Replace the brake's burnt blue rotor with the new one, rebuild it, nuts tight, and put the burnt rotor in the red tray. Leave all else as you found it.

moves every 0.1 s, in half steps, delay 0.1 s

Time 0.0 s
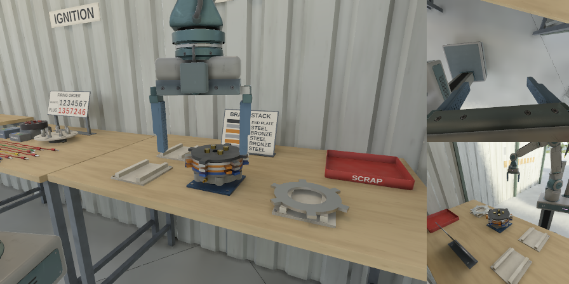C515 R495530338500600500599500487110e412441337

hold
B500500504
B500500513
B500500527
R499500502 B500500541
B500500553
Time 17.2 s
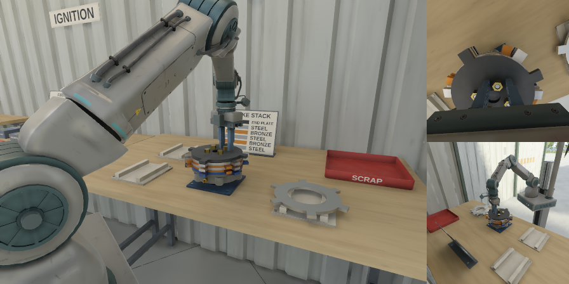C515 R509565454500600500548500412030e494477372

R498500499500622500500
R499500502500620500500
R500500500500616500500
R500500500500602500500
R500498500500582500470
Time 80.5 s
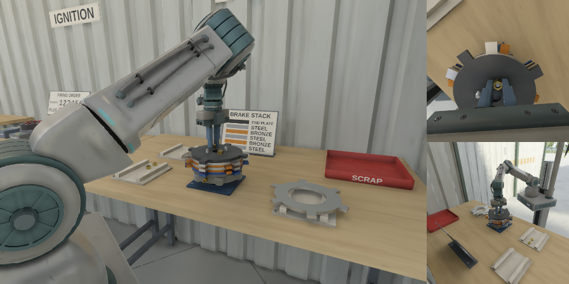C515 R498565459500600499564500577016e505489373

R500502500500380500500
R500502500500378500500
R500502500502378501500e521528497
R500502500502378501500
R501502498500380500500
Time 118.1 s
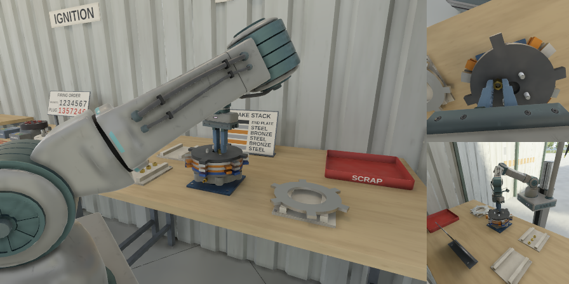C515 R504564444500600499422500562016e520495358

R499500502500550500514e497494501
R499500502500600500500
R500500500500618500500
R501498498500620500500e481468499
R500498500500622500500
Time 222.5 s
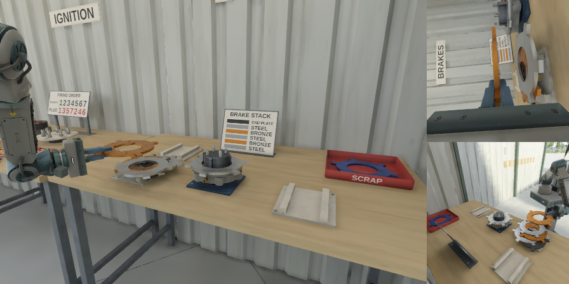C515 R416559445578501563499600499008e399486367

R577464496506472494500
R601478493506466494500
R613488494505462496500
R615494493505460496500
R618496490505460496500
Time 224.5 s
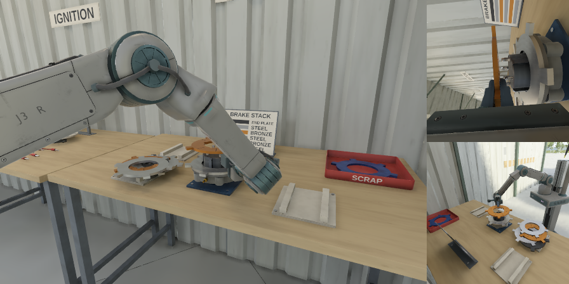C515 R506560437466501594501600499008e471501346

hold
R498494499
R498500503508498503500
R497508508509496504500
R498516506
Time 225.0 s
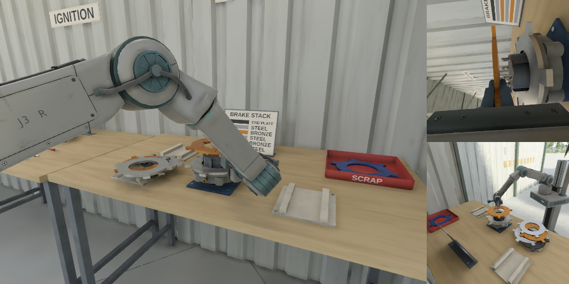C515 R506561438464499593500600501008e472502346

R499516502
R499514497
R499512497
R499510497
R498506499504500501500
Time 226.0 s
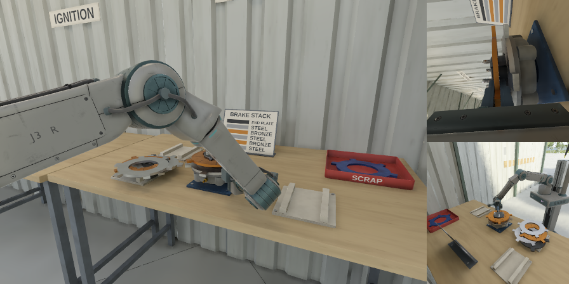C515 R506572439464503593501600497008e473509348

R498500499497500498500
hold
R499496497503500502500
hold
R501494498506500502500
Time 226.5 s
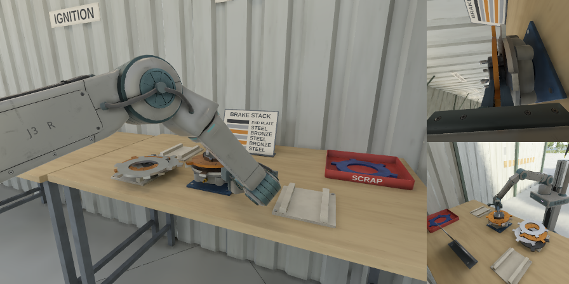C515 R506572439464509593503600492008e472508348

hold
R501498498500500500510
hold
hold
hold
R501506496
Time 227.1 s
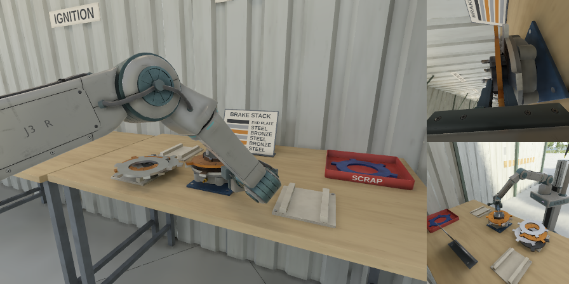C515 R506571439464509593503600492018e472507348

R506500484
R509494472
R513492466
R511492469498500499500
R511496473497500498500
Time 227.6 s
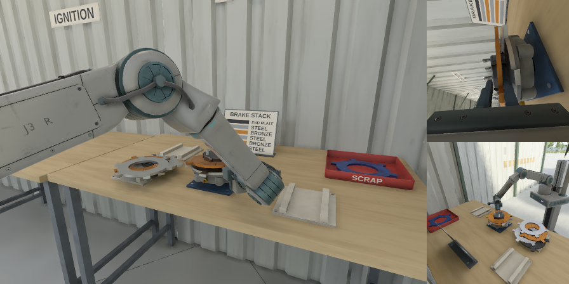C515 R508570434464509593503600492019e473505346

R510498475494500498500
R510500478488500497500
R506502480483500493503
R503504485478500490500
R502506489473500489500e471470514
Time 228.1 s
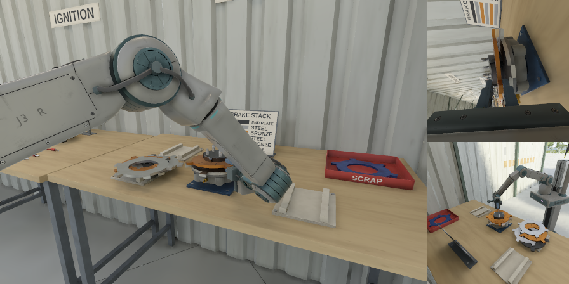C515 R510571429465520591507598481023e471500346

R502508494472500488500
R501510496473500489500
R502510494483500493500
R503508492492500497500
R506504480
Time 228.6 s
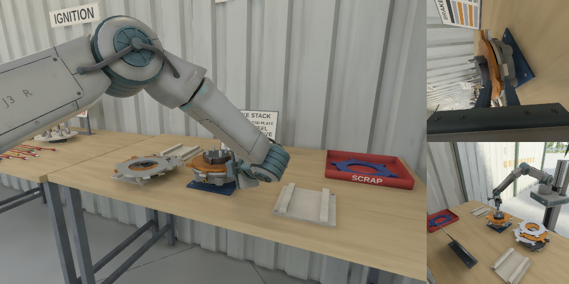C515 R511574427467542585515591461023e466496349

R502502468
R466500465506500502500
R420496473511500505526
R382492481516500506500
R368494488516500506500
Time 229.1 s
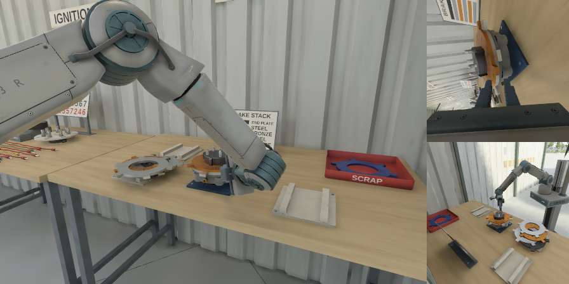C515 R503574421467538586514592464030e464490346

R364494498516500506500e454460508
R362492508516500506500e452472514
R363492521514498507500e456480516
R368494527514498507500e459488518
R387494528513500506500e462494520
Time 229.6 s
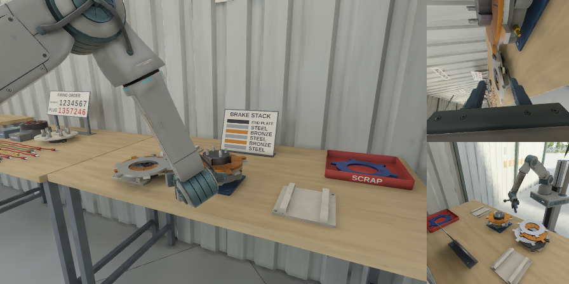C515 R463571422465522591508598479048e450479349

R412496523509500504500
R452498514
R485500504
hold
hold
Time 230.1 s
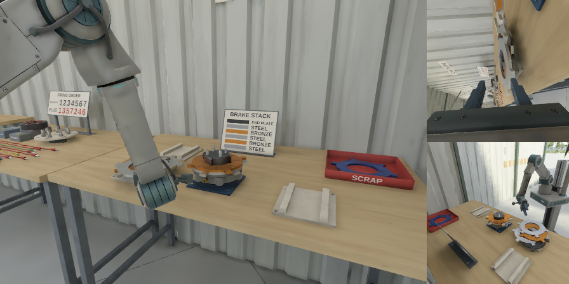C515 R448571426465516592505599485048e446479352

R495516511509500504500
R492530523520500506500
R492538526522500507500
R490530525517500507500
R483516539
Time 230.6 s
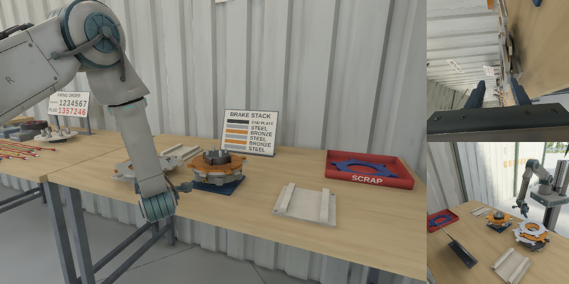C515 R446577430465503593501600497048e451492358

R477504559e480518523
R473500569e473512523
R476498564e475512519
R488498540
hold
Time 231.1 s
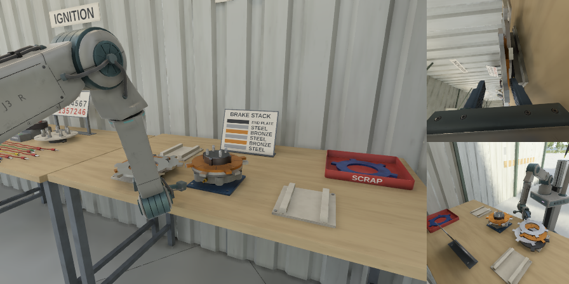C515 R441578444464501593500600499048e446495362

R500500500
R501500498500500500460
R500500500500500500460
R501500498500500500460
R500494500500500500481
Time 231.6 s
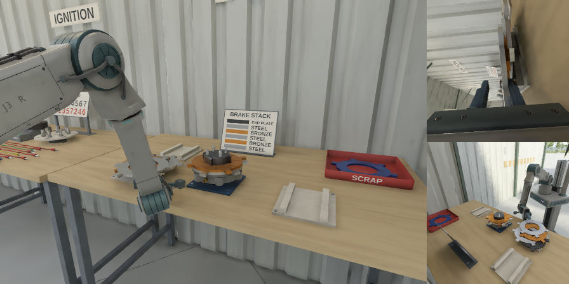C515 R440579446464501593500600499019e445496363

hold
hold
R500490500506500502500
hold
hold
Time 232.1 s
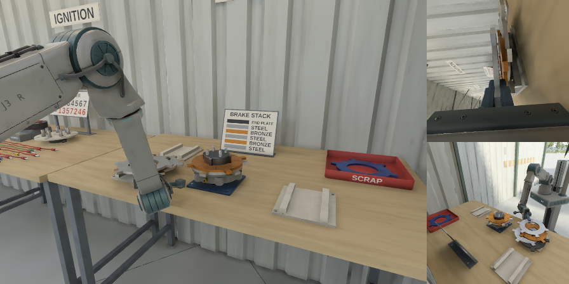C515 R440579446465504593501600496008e445495362

hold
hold
R499474497508500503500
R499450497509500504500
R498420499512500503500
R501404498512500503500
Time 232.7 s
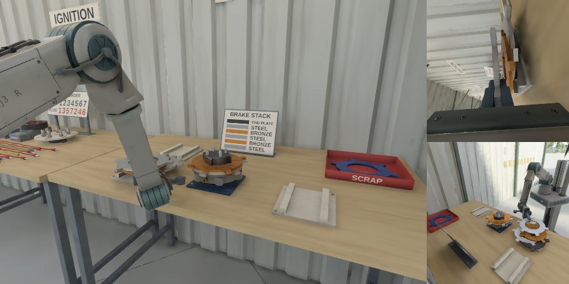C515 R440573446465503594501600497008e444488359

R514408497511506502500
R528428495508512503500e491458474
R559454491508524503500e496472481
R587470489508534503500
R619486481506546502500
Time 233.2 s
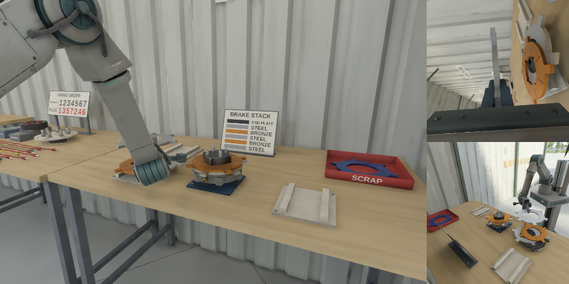C515 R449556445478501598500600499008e442477352

R631494477506552502500
R635498475507554500500e516510501
R629500476507552500500
R611498478507544500500
R588498480508534498500
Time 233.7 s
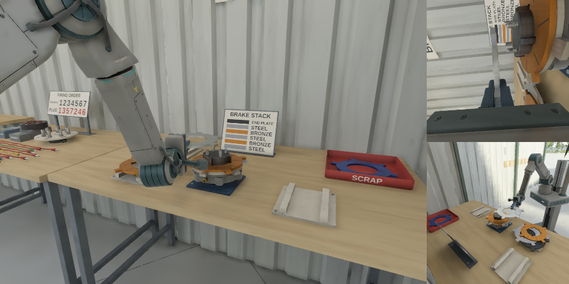C515 R484557440528501596499600499008e446477350

R554504488507520497500
R527512496507510497500
R507508500
hold
hold
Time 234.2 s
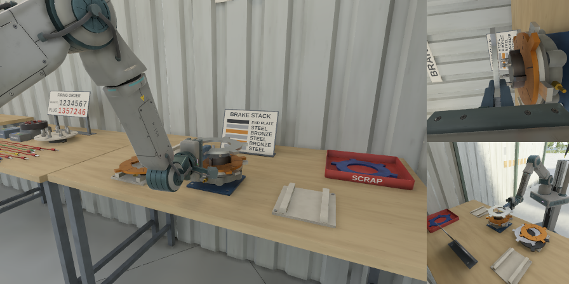C515 R495560438541502591498600499008e448480352

hold
R498492499508500496500
R498492499509500494500
R502496501
R507504504509500497500
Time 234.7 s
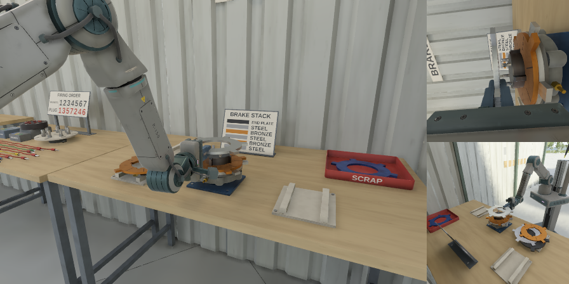C515 R494560438541500591500600500008e448481352

R507512504509500497500
R504516501508500496500
R500514500
R499512497
R498510499e499512509
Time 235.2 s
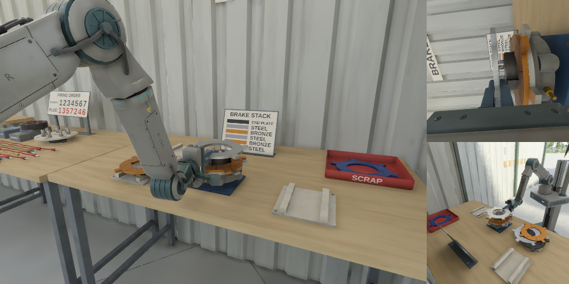C515 R496565439541498591501600502008e450486355

R498508499504500498500e496506507
R498506499500500500500e496500502
R501504498500500500500
R501504498499500502500
R498504499496500502500
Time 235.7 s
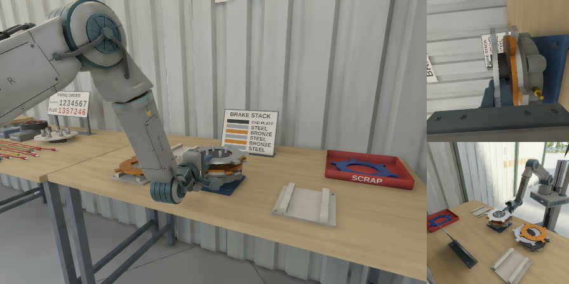C515 R496569438541503591499600498008e449487356

R498498499497500501500
hold
R499494497
hold
hold
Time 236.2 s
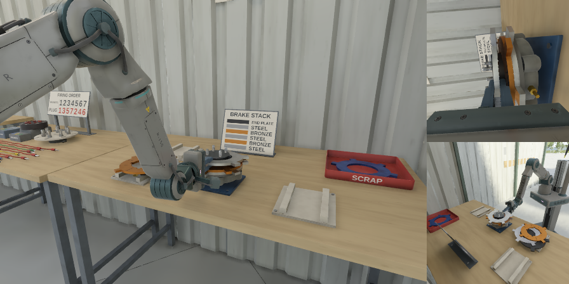C515 R496570438541509591497600492008e449485355

R498498499500500500510
hold
hold
hold
R497502493
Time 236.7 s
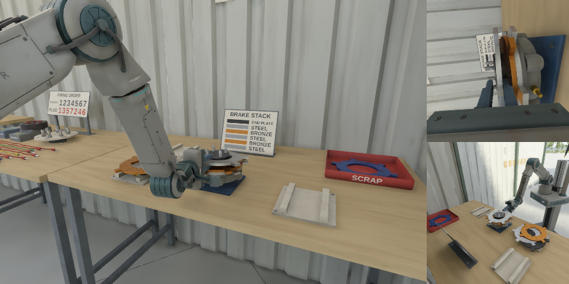C515 R496569438541509591497600492018e448485354

R494496487
R490492476
R487492472499500502500
R488494475
R488496475496500502500
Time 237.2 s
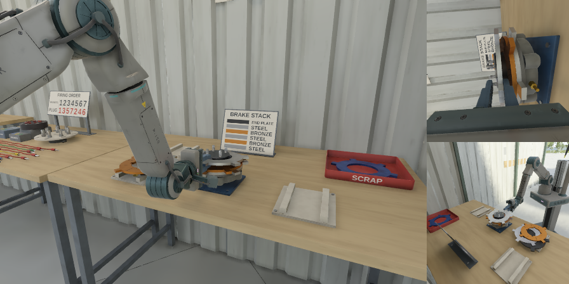C515 R494568434541510591496599491019e448481352

R490498476492500504500
R492500480488500507500
R494504484482500509503
R494504487475500512500
R495504489472500513500
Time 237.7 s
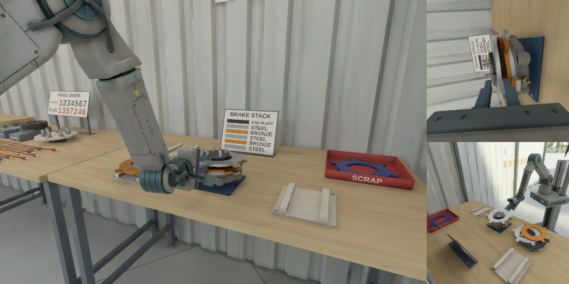C515 R492569430540523589490597479023e446476349

R496508492472500513500
R496510495479500510500e485480490
R497508493489500505500
R494506487496498502500
R489504473
